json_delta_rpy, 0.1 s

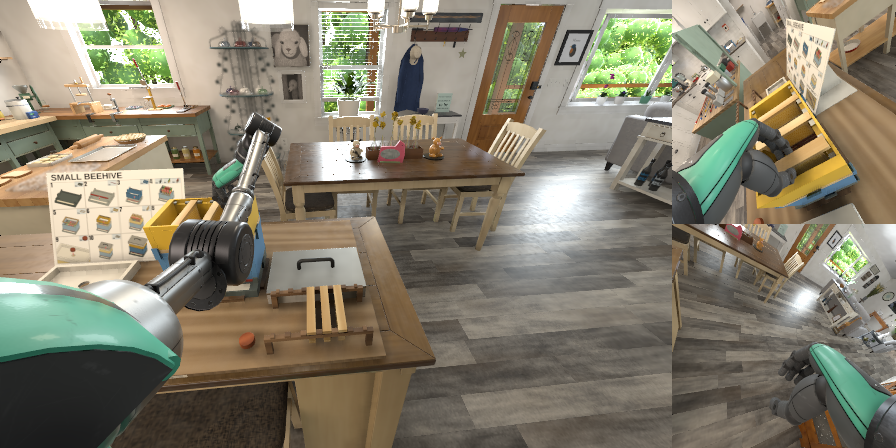R 366 -405 1350, 0 0 -100, 100 -1 0, 34, tips 15 22 124, 21 72 125, 4 72 125, -13 72 122, -27 74 109. L 484 608 1166, 6 3 -100, 63 -78 1, 16, tips 15 -31 124, 24 -62 125, 6 -62 124, -11 -43 56, -22 -42 51. Base. Head 31 32. Camera 79 47 1502, 72 44 -53, 52 -85 0

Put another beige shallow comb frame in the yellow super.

{"left": {"grip": 0.01}}
